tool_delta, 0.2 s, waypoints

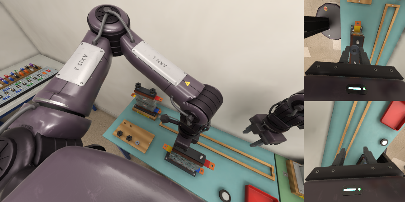R 448 514 201, 0 100 0, 1 0 -100, 52. L 122 495 174, 0 100 0, 48 0 88, 27. Base. Camera 779, 0 77 64, 100 0 0

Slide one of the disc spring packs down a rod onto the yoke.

R503499500500500499500 L451505481500499500474 B500500500
